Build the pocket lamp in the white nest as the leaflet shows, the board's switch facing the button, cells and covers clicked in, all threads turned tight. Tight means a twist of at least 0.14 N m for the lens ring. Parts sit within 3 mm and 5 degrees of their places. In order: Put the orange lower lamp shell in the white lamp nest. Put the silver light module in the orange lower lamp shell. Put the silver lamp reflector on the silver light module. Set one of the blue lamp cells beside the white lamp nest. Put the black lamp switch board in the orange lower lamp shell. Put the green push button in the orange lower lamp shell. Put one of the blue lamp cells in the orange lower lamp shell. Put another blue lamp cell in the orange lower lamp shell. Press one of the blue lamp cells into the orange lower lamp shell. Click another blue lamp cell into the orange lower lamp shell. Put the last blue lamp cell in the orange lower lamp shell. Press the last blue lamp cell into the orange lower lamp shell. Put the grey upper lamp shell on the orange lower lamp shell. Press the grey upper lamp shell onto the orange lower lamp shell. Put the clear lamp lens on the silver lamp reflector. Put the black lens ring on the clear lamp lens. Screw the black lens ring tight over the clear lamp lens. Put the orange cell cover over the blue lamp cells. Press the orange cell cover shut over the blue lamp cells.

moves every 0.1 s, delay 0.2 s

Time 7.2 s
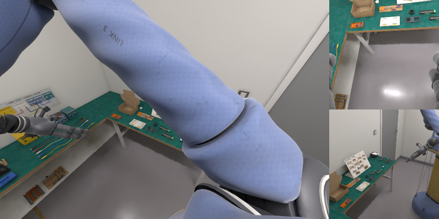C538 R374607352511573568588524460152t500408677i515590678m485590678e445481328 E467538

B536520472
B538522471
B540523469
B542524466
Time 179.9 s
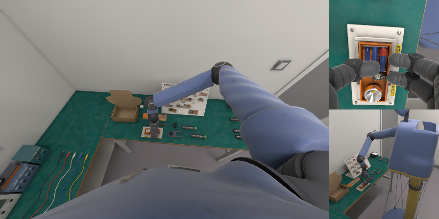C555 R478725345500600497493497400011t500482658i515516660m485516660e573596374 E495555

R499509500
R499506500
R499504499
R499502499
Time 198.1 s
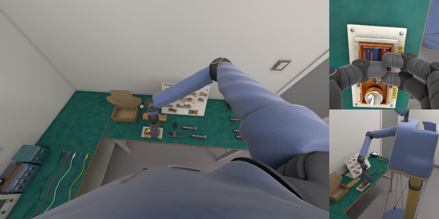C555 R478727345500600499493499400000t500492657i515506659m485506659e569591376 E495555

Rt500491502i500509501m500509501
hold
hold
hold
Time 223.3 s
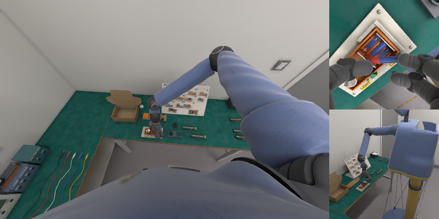C555 R478725344495600493561497421030t500472660i515529660m485520658e567579379 E495555

R498501497505466501500
R499502497505470500500e498503500
R499500498503483500500
R499500499501495500500
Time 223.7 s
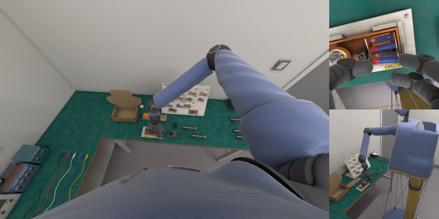C555 R478726343495600499595504470030t500472660i515529660m485520658e563577380 E495555

hold
hold
R499501499500500499500
R498503500501500498500
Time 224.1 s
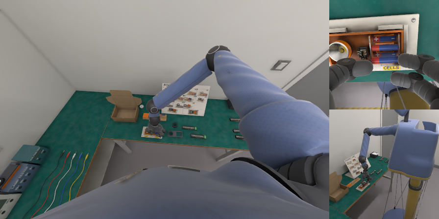C555 R478727343495600501598505480030t500472660i515529660m485520658e563578379 E495555

R498504500
R499504499
R500503499
R500502499
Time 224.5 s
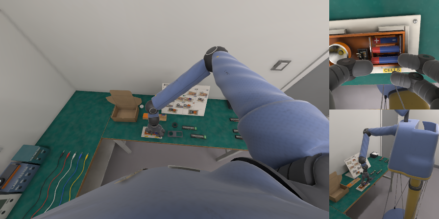C555 R477728343497600501598503480030t500472660i515529660m485520658e560579379 E495555

Rt500507496i500492498
Rt500505497i500494498
Rt500502499i500498500
Rt500499500i500501500m500501500
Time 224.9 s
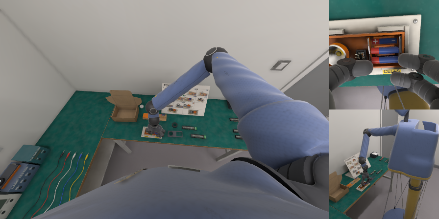C555 R477729343497600501598503480030t500472660i515529660m485520658e560580379 E495555

Rt500497500i500502500m500502500
Rt500496500i500504500m500504500
Rt500495500i500505500m500505500
Rt500494500i500505502m500509501
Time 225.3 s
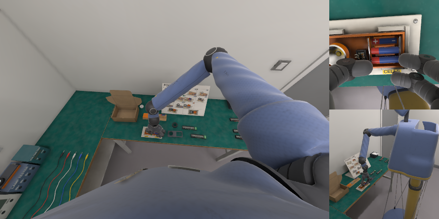C555 R477729343497600501598503480033t500471659i515531661m485522658e560580379 E495555

Rt500494500i500505503
Rt500496500m500506502
Rt500498499i500504502m500503501
Ri500505502
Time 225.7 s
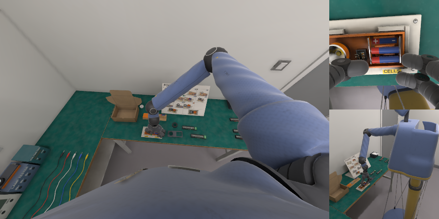C555 R477729343497600501598504480044t500465659i515534661m485529659e560580379 E495555

Rm500501500
Rt500501500i500505503
hold
hold
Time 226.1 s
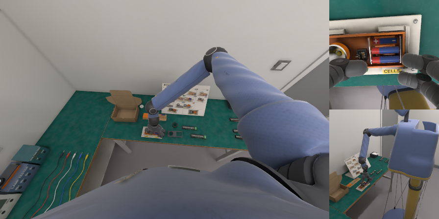C555 R477729343497600501598503480047t500464658i515535661m485532660e560580379 E495555

Rt500501500
R500499499t500501500i500505502
R500495499
R500494499499499500500t500507500i500492498m500492500
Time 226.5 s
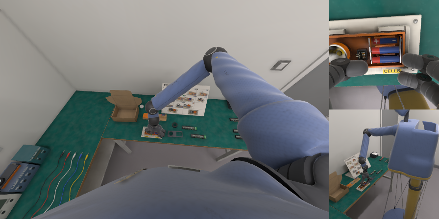C555 R477729343497600501598503480046t500465658i515536662m485532660e560580379 E495555

R500496499499499499500t500510500i500486497m500488500
R501498499500498498500t500513500i500487497m500488500
R500499500500498497500t500510500i500491498m500489500
R500499500500498497500t500508500i500488499m500495500
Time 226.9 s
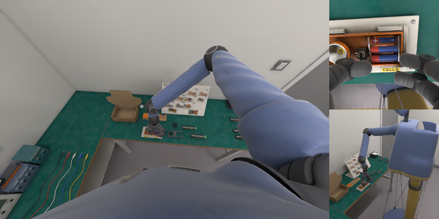C555 R478728343498600500598502481031t500473658i515529661m485524660e560579380 E495555

R501499500500498497500t500505500i500495500m500496500
R501499500499498497500t500499500i500495500
R501499500499498497500t500501500i500497500
R501500501500498497500t500499499i500497499m500498499
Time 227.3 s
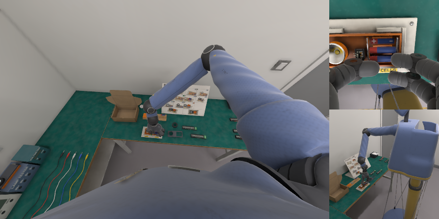C555 R479728344502600500599498484013t500482659i515519660m485517660e557578380 E495555

R501500500500498497500t500508495i500492496m500492496
R501499500500498497500t500502499i500498499m500498499
R500499500500498497500t500507497i500494498m500494498
R500499500500498497500t500497503i500503502m500504502
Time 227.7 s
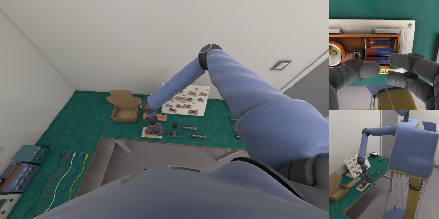C555 R479728344506600499599494487009t500483657i515515659m485514659e553577380 E495555

R501499500500498497500
R501499500499498497500
R500499500499498497500
R500501500
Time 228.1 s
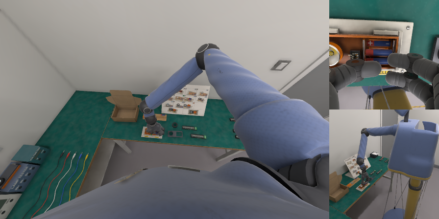C555 R480728344510599500599490490007t500484658i515514659m485513659e550576380 E495555

R500503499
R500504498
R500504499
R499505499e503508499
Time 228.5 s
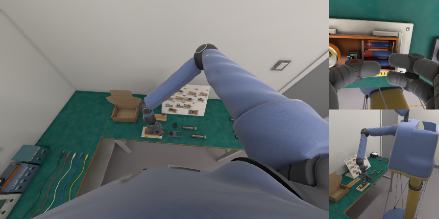C555 R481729345513599499599487492010t500483658i515516660m485515660e548577380 E495555

R499506499e506513498
R500507499t500499502e508517497
R501508499t500498503e508519496
R502509499t500497504e506517496
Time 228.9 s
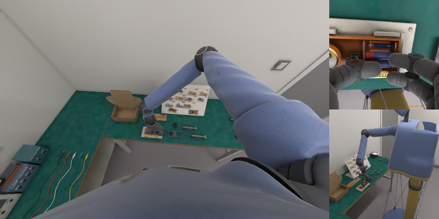C555 R480730345512599499599488492008t500485656i515516660m485515660e549579380 E495555

R502511498t500496506
R502513498t500495506m500501501
R502515498t500495507i500500501
R502516498t500494507m500501502
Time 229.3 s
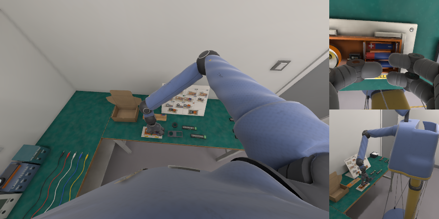C555 R480731346511599499599489492007t500486655i515516659m485515659e552584379 E495555

Rt500493508i500500502
Rt500492509m500500503
Rt500491509
Rt500490510
R503514498t500489510m500501503
R503509498t500489511i500499503m500501504
R502504498t500488511
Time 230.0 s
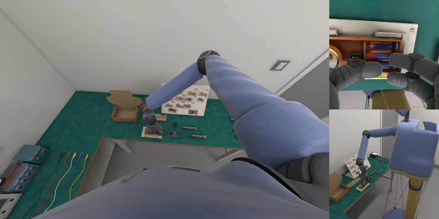C555 R480731346510599499599489492007t500486655i515516659m485516659e553584380 E495555

R502500498t500488511
R501496498t500488509i500501500
R500493498i500500499m500500499
R498493498m500500498
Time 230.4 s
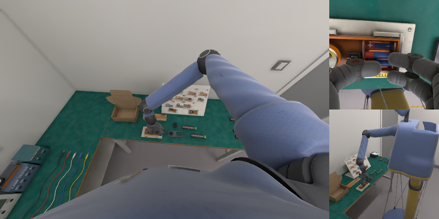C555 R480730345511599499599489492009t500484659i515515662m485516662e553583379 E495555

R498496499t500496502i500500499
Rt500502498m500500499
Rt500507493
Rt500508493
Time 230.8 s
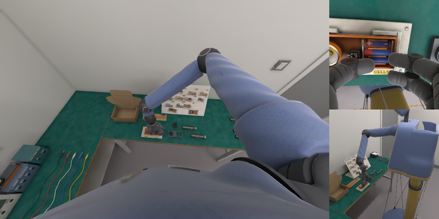C555 R481727345512599499599488492019t500474667i515515661m485516661e552581379 E495555

R500496502t500498495i500508500m500507500
R502491509t500487498i500517499m500516499
R504487520501501501500t500485500i500517499m500516499
R507488532501503502500i500511500m500511500
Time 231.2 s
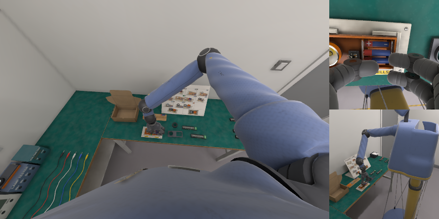C555 R481727345513599499599487492014t500480659i515517660m485517661e552580379 E495555

R511491542501504503500
R513494550501504504500t500499500
R513497552501505505500t500500499e532490499
R513500553501506505500
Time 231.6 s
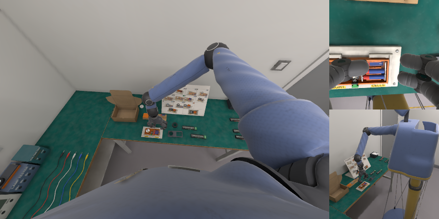C555 R484722359510599500599490488044t500465659i515532660m485532660e562575380 E495555

R511504549501505504500
R509508542501504504500
R507512532
R505514521501501502500
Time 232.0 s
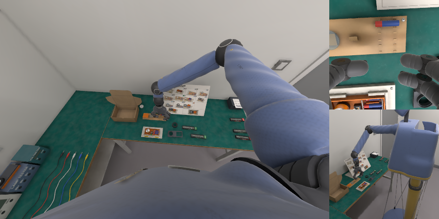C555 R489722382503600499598496481045t500465658i515533660m485533660e573572379 E495555

R503511511501501501500
R501505503
hold
hold
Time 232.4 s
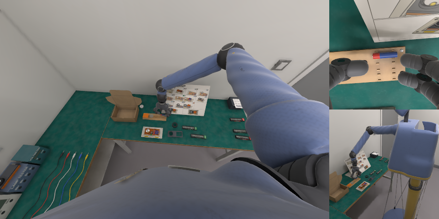C555 R492728393500600500598499478045t500465658i515533660m485533660e576575378 E495555

hold
R499506498501501500500
R499512496
R499511496
